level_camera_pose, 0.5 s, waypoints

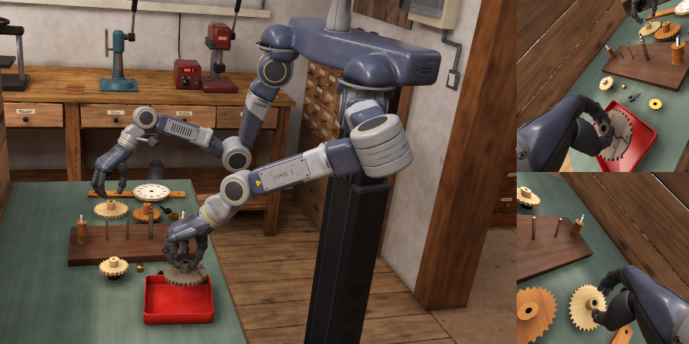R -365 697 1468, 0 100 1, -77 0 -64, 33, tips 15 23 124, 24 71 126, 6 71 125, -10 41 66, -22 39 59. L -102 662 1063, 0 100 0, 98 0 -19, 17, tips 14 -29 124, 24 -60 125, 7 -62 125, -10 -43 56, -22 -42 51. Base. Camera 777, 3 38 93, 100 -9 0
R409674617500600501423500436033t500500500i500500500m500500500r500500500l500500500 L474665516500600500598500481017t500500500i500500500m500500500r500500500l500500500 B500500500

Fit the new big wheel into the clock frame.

R408674617500600500423500436033t500499500i501500500r500500499 L475670513501600500598499482003t501490498i500504499m500506498r500501500l501501501 B500501500
